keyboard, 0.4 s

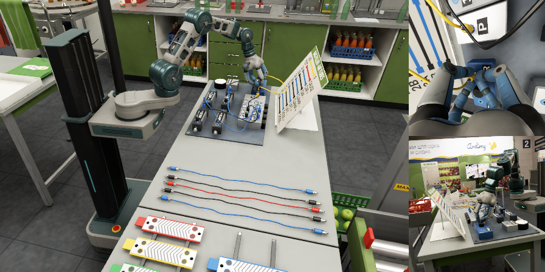R 280 660 1373, 34 93 -15, -33 26 91, 13, tips 0 -21 156, 11 0 153, 0 11 153, -19 0 156. Base. Camera 1584, 0 59 81, 100 1 0

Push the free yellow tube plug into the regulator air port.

> a1 r2 i2 j5 x1 thumb 0 -3 2 index 4 0 2 middle 0 5 3 ring -6 0 2
